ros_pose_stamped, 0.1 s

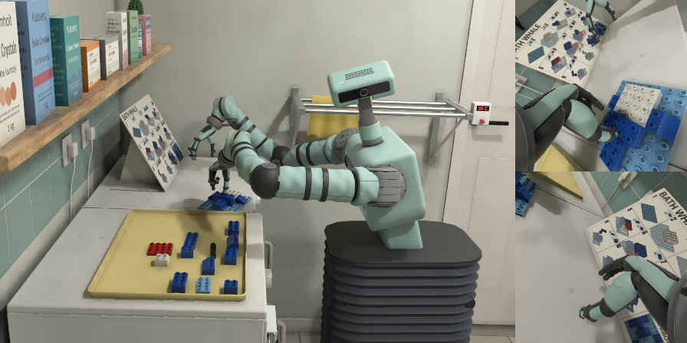R 640 -414 926, -1 0 -100, 86 51 -1, 64, tips 13 1 104, 18 78 105, 3 78 105. L 566 -99 906, -1 -1 -100, -72 70 0, 25, tips 13 -13 105, 13 -65 105, 5 -37 62. Base. Camera 497 1696 1527, -3 -95 -30, -100 2 4
right_pose: {position: {x: 0.6395, y: -0.4144, z: 0.9261}, orientation: {x: -0.495, y: -0.869, z: 0.002, w: 0.003}}
right_gripper: {position: 0.0641}
right_thumb: {thumb_x: 0.0130, thumb_y: 0.0008, thumb_z: 0.1041}
right_index: {index_x: 0.0181, index_y: 0.0775, index_z: 0.1055}
right_middle: {middle_x: 0.0033, middle_y: 0.0776, middle_z: 0.1052}
left_pose: {position: {x: 0.5665, y: -0.0988, z: 0.9055}, orientation: {x: 0.389, y: -0.921, z: 0.002, w: 0.007}}
left_gripper: {position: 0.0251}
left_thumb: {thumb_x: 0.0128, thumb_y: -0.0131, thumb_z: 0.1047}
left_index: {index_x: 0.0129, index_y: -0.0646, index_z: 0.1052}
left_middle: {middle_x: 0.0053, middle_y: -0.0369, middle_z: 0.0620}
base: {forward: 0.0000, left: 0.0000, turn_left: 0.000}

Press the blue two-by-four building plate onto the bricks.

right_pose: {position: {x: 0.6396, y: -0.4144, z: 0.9261}, orientation: {x: -0.495, y: -0.869, z: 0.002, w: 0.003}}
right_gripper: {position: 0.0643}
right_thumb: {thumb_x: 0.0123, thumb_y: 0.0003, thumb_z: 0.1039}
right_middle: {middle_x: 0.0033, middle_y: 0.0774, middle_z: 0.1052}
left_pose: {position: {x: 0.5701, y: -0.0997, z: 0.9057}, orientation: {x: 0.502, y: -0.865, z: 0.002, w: 0.003}}
left_gripper: {position: 0.0195}
left_thumb: {thumb_x: 0.0127, thumb_y: -0.0173, thumb_z: 0.1042}
left_index: {index_x: 0.0128, index_y: -0.0604, index_z: 0.1048}
left_middle: {middle_x: 0.0053, middle_y: -0.0371, middle_z: 0.0619}
base: {forward: 0.0000, left: -0.0001, turn_left: 0.000}
